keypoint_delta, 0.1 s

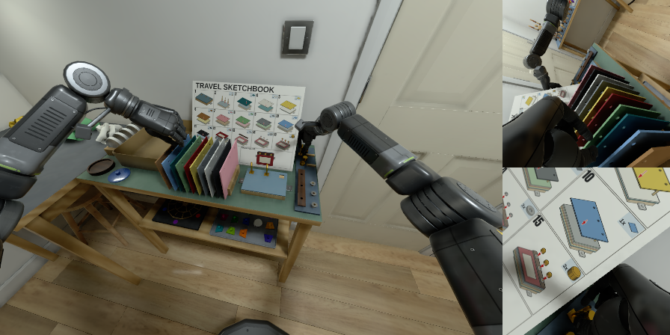R 203 412 558, -1 100 5, -22 -5 97, 7, tips 15 31 124, 15 62 126, 6 44 74, -10 40 66, -21 39 60. L -230 294 425, 8 91 41, -98 0 21, 1, tips 15 -35 124, 16 -58 126, 6 -43 75, -10 -40 66, -22 -39 60. Base. Head 4 33. Camera 1258, -1 68 73, 100 1 0

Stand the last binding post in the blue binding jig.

R500500500499500507502501494t500505500i501494500m500500500l500500500 L500500500495500501504500499t500500500i500499500m500500500r500500500l500500500 B500500500
